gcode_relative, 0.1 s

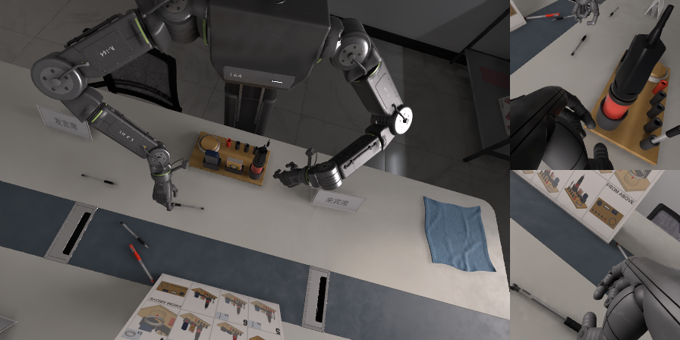R 401 -236 65, 1 20 -98, 100 -5 0, 9, tips 14 24 91, 15 54 92, 5 37 62, -8 34 56, -18 33 50. L 260 141 152, -69 -13 -71, -51 78 36, 11, tips 14 -23 90, 15 -56 91, 5 -36 62, -8 -33 56, -17 -33 50. Base. Camera 623 -45 935, -40 10 -91, -7 99 14

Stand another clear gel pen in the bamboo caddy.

T1 G91 G1 X-0.1 Y0.4 Z-10.6 A0.0 B0.0 C0.0 S9.2
T2 G91 G1 X0.0 Y0.0 Z0.0 A0.0 B0.0 C0.0 S11.1
